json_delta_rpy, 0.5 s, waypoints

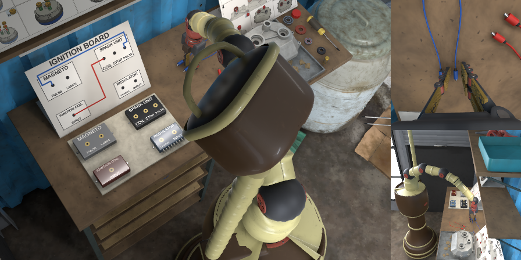R 798 32 21, -1 3 -100, -88 -48 0, 28. Base. Camera -270 424 1619, 42 -19 -89, -25 -96 8

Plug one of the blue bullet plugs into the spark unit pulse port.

{"arm": {"position": {"x": 1.0, "y": 0.1, "z": -1.1}, "rotation": {"roll": 0.2, "pitch": 0.0, "yaw": 0.3}, "grip": 0.05}, "base": {"forward": 0.0, "left": 0.1, "turn_left": 0.0}}
